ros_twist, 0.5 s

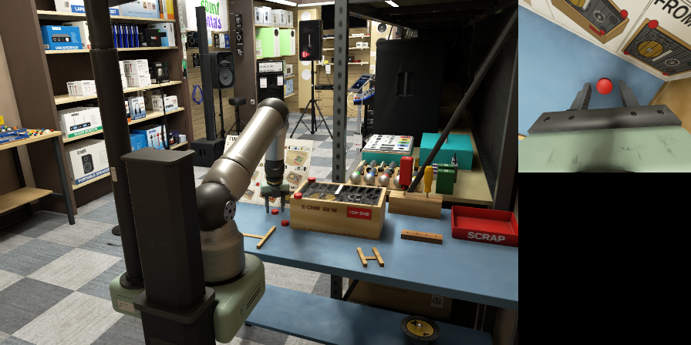R 679 102 19, 12 7 -99, 50 -87 0, 50. Base. Camera -688 -463 655, 86 40 -31, 40 -91 -4

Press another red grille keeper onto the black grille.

twist: {linear: {x: 0.000, y: 0.000, z: -0.004}, angular: {x: 0.02, y: -0.01, z: 0.00}}
gripper: {position: 0.016}
cmd_vel: {linear: {x: 0.000, y: 0.000}, angular: {z: 0.000}}
